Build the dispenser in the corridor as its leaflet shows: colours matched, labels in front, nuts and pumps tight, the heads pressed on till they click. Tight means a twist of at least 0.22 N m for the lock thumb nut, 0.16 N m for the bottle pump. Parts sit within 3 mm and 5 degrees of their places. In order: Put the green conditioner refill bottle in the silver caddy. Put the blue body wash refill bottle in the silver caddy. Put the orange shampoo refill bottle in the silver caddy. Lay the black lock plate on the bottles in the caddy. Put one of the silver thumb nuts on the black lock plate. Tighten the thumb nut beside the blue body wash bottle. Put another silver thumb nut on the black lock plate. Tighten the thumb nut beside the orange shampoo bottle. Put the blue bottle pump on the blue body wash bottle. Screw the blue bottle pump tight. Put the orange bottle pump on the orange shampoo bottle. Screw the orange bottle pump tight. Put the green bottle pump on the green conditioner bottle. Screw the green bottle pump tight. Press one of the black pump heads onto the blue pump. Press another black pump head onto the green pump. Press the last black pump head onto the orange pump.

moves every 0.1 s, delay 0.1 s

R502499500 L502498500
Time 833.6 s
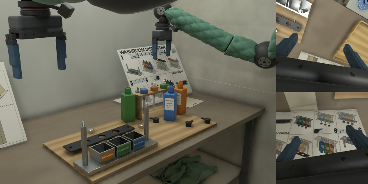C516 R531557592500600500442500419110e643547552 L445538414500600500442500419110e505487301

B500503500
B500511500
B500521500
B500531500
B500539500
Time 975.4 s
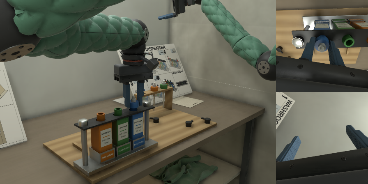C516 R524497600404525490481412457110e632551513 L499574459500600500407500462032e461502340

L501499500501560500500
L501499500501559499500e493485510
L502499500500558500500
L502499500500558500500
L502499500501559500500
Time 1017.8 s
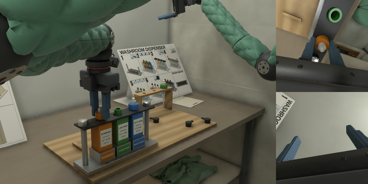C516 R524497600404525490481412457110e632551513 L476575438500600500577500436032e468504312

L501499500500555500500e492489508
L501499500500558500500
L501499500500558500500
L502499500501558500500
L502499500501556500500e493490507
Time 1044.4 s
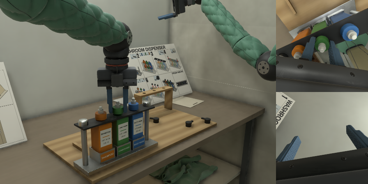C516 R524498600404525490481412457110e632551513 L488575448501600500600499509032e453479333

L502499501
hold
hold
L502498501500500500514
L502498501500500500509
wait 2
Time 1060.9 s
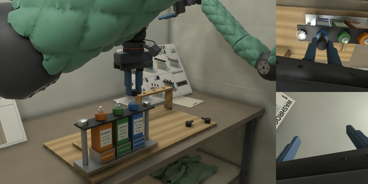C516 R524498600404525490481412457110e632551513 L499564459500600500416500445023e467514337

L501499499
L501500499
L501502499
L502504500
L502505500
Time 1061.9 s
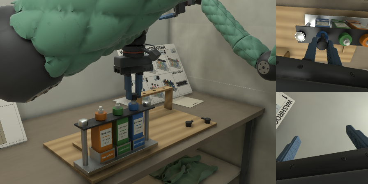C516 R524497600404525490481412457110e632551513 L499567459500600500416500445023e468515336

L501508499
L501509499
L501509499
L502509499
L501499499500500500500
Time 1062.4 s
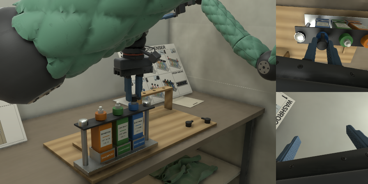C516 R524497600404525490481412457110e632551513 L499569459500600501416500445023e468515336

hold
L500499500
hold
hold
hold
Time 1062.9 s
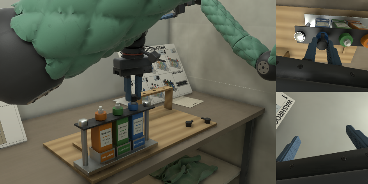C516 R524498600404525490481412457110e632551513 L499569459500600500416500445023e468515336

L502497499
L501496500
hold
L501497500
hold
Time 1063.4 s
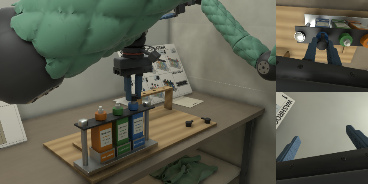C516 R524498600404525490481412457110e632551513 L499568459500600500416500445023e468515336

hold
L501497499500500500515
L501497500500500500510
hold
hold
L502497499
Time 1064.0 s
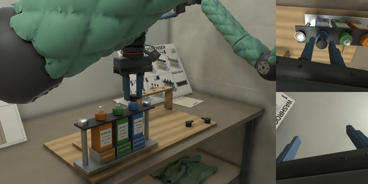C516 R524497600404525490481412457110e632551513 L499568459500600501416500445033e468515336

L502488500500502500500
L505478503500505500500
L517480514500511501500
L530490525500518501500
L539506532500524500500
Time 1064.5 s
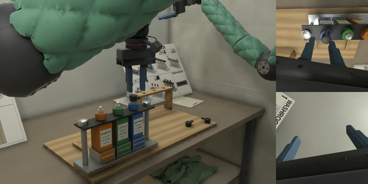C516 R524497599404525490481412457110e632551513 L503562462500600501411500455033e467514339

L539519534499527500500
L539526533499530500500e509512548
L539527533500531500503e510510549
L538526532501531500500e511508546
L539527531501532500503
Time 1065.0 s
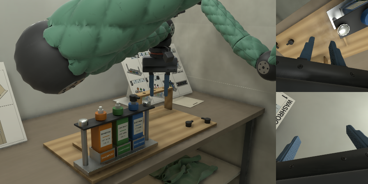C516 R524498600404525490481412457110e632551513 L522573480500600500400500503036e471520362

L538525532500532500500
L537526532500531500500
L538527533500531500500
L537527532501528500500
L536529530501526500500
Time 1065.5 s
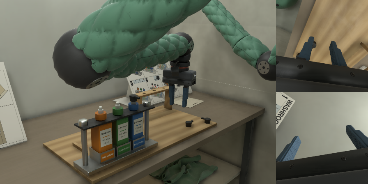C516 R524498600404525490481412457110e632551513 L543588499500600499420500560039e480524390

L532531526501522500500
L521529517500516500500
L510524507500509500500
L502514500
hold
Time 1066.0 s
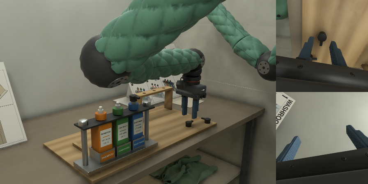C516 R524498600404525490481412457110e632551513 L552602507500600499437500578039e487527400

hold
hold
hold
hold
L499499499
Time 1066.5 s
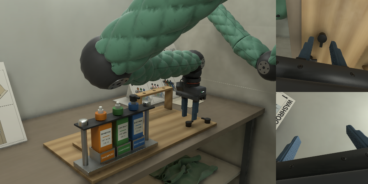C516 R524498600404525490481412457110e632551513 L552602507500600500437500578039e488528400

hold
L499499498
hold
hold
hold
L500507498501501500500e501500503
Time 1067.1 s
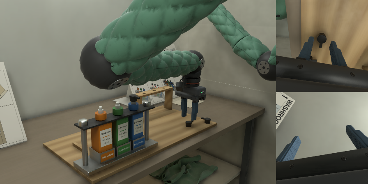C516 R524498600404525490481412457110e632551513 L552602507500600500437500577039e488528400

L500515498
L500518497
L500515498500500499461
L500507499
L500502499
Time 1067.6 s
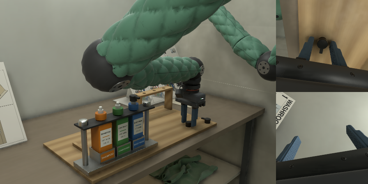C516 R524498600404525490481412457110e632551513 L552609506500600500437500578039e489530399

hold
L500497499
L500486498500502500500
L498473497500505500500
L494459494500511500500
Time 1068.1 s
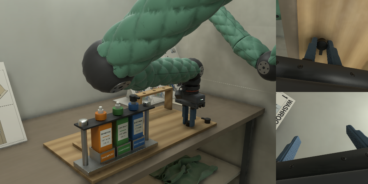C516 R524498600404525490481412457110e632551513 L552607506501600500439500579023e487528399

L488452489500516500500
L481450482500519500500
L475452476500522500500
L471459471499524500500e468464479
L466464468499525500500e468463474
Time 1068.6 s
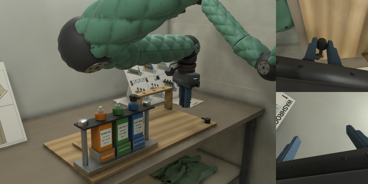C516 R524498600404525490481412457110e632551513 L545586500500600501462499593023e476516394

L463469466500526500500e470465468
L462473465500527500500e473467464
L461476463499527500500
L460478462499528500500
L460480463500528500500
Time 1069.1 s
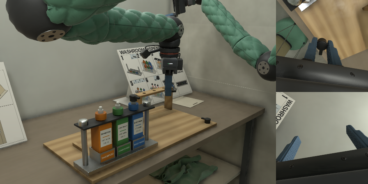C516 R524498600404525490481412457110e632551513 L524570481500600500513500599023e459495372

L461480463500527500500
L460480463500526500500
L461480463499525500500
L460480463499524500500
L461482464500522500500e495473458
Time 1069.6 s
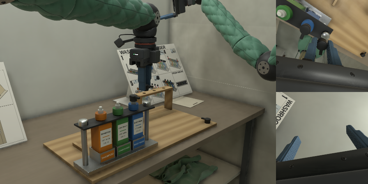C516 R524498600404525490481412457110e632551513 L506561465500600500552500585023e453483352

L463493466500520500500
L465505468500518500500
L478517479499513500500
L491520491500507501500
L500515499500503501500
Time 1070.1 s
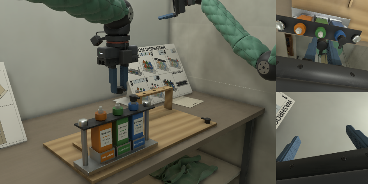C516 R524497599404525490481412457110e632551513 L488560448501600500577499563023e453474331

hold
L502499500
hold
hold
hold
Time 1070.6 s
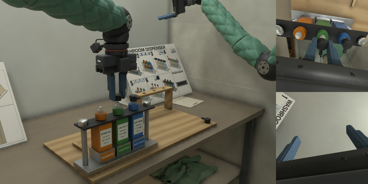C516 R524498600404525490481412457110e632551513 L487565448500600500579500561023e453476331

L502498500
hold
L503499501
L502499501
hold
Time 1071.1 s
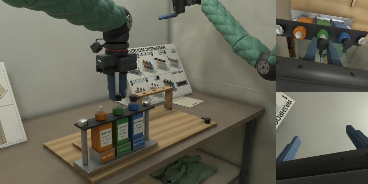C516 R524498600404525490481412457110e632551513 L488564448500600500579500561023e453476331

hold
L501499500
L501501501
L501503501
L501504501
L501504500
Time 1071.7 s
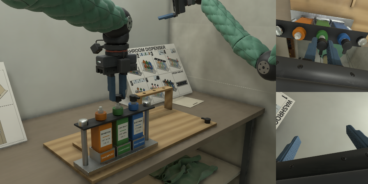C516 R524498600404525490481412457110e632551513 L487566448500600500579500561023e453476332

L501504500
L501504500
L502505500
L502506500
L501508500
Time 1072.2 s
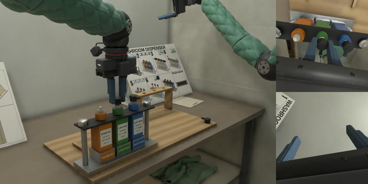C516 R524497600404525490481412457110e632551513 L487567449500600500579500561023e453477332

L501509500
L501508499
L501499500
hold
hold
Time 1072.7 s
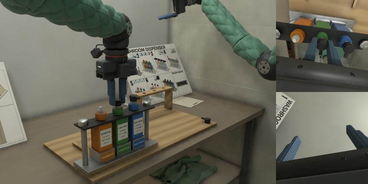C516 R524497600404525490481412457110e632551513 L487569449500600500579500561023e453478332

hold
R503498499
hold
L502498500
L502497500
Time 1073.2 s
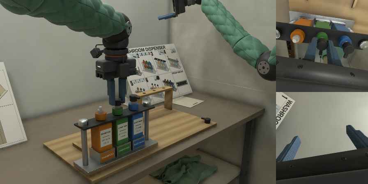C516 R524498600404525490481412457110e632551513 L487569449500600500579500561023e453478332

L501496500
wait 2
L502497500
hold
L502497500500500500515
L502497500500500500510
